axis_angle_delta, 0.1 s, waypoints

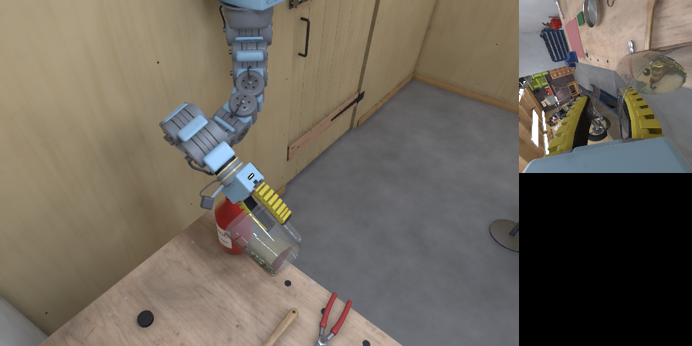R 565 493 294, -8 80 -59, 13 -58 -81, 45. Camera 916 768 874, -53 -48 -70, -66 75 -2

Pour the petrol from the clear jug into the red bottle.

position: -4.2 -5.4 1.9; rotation: 0.41 0.30 -0.86 9.3; gripper: 3.6
